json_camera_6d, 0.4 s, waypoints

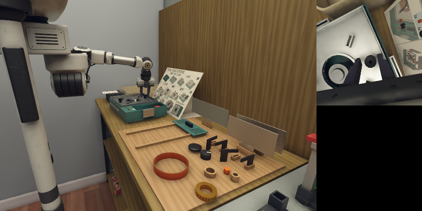R -92 -73 1176, -9 83 55, 95 -9 29, 36. Base. Camera 1217, 1 -96 -29
{"arm": {"position": [-0.092, -0.073, 1.176], "rotation": [-0.293, -0.548, 0.783, 0.952, -0.087, 0.295], "gripper": 0.036}, "base": [0.000, 0.000, 0.000]}

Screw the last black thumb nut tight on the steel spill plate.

{"arm": {"position": [-0.093, -0.073, 1.175], "rotation": [-0.661, -0.406, 0.631, 0.737, -0.193, 0.648], "gripper": 0.036}, "base": [0.000, 0.000, 0.000]}
